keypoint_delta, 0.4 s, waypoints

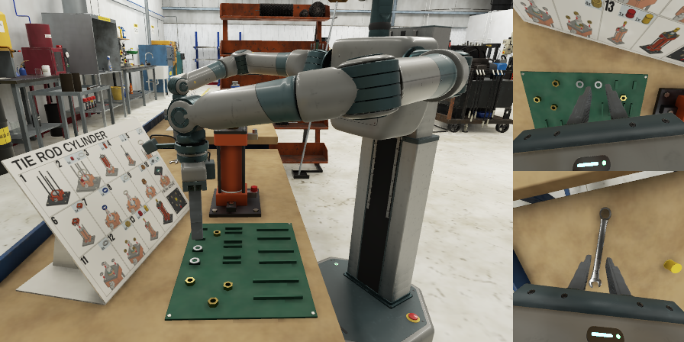R -318 386 1418, 0 100 0, 96 0 -30, 34. L -131 373 672, 0 100 0, -21 0 98, 32. Base. Camera 430, 0 33 94, 100 -1 0

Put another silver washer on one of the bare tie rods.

R500500500 L501539500499500499499500499 B500500500
